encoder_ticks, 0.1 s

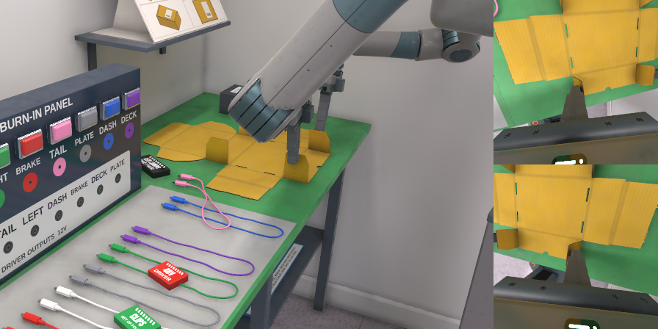R joints 19 39 -38 98 55 -84 21, 490 -270 66, -5 22 -97, 20 -95 -23, 0. L joints 33 17 -73 100 38 -81 84, 443 -39 65, 5 -22 -97, 20 -95 22, 0. Torso joints 931. Base. Camera -193 1144 629, 50 -77 -40, -82 -57 7
2267,2496,1612,3158,2668,1090,2290,0,2427,2243,1217,3191,2479,1127,3009,0,931,0,0,2048

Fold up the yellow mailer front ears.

2254,2472,1617,3135,2696,1120,2269,0,2411,2225,1223,3151,2471,1197,2993,0,931,0,0,2048
